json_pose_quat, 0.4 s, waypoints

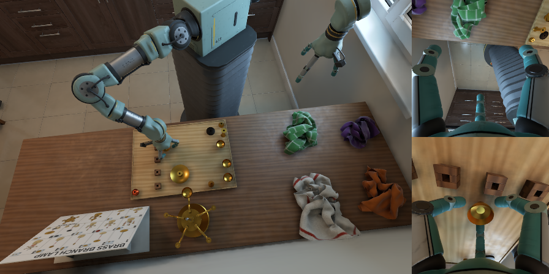R 202 -489 26, 0 0 -100, -57 82 0, 58, tips 0 -37 138, 32 18 138, -32 18 138. L 471 112 396, 0 0 -100, 0 -100 0, 142, tips 0 82 147, 71 -41 147, -71 -41 147. Base. Camera 623 -553 1010, -31 25 -92, 66 75 -2
{"right": {"position": [0.202, -0.489, 0.026], "rotation": [0.001, 0.299, -0.954, 0.000], "gripper": 0.058, "thumb": [0.000, -0.037, 0.138], "index": [0.032, 0.018, 0.138], "middle": [-0.032, 0.018, 0.138]}, "left": {"position": [0.471, 0.112, 0.396], "rotation": [0.001, -1.000, 0.000, 0.001], "gripper": 0.142, "thumb": [0.000, 0.082, 0.147], "index": [0.071, -0.041, 0.147], "middle": [-0.071, -0.041, 0.147]}, "base": [0.000, 0.000, 0.000]}

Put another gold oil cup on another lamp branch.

{"right": {"position": [0.202, -0.488, 0.025], "rotation": [0.001, 0.300, -0.954, 0.000], "gripper": 0.048, "thumb": [0.000, -0.031, 0.132], "index": [0.028, 0.015, 0.132], "middle": [-0.028, 0.016, 0.132]}, "left": {"position": [0.471, 0.113, 0.397], "rotation": [0.000, -1.000, -0.001, 0.000]}}
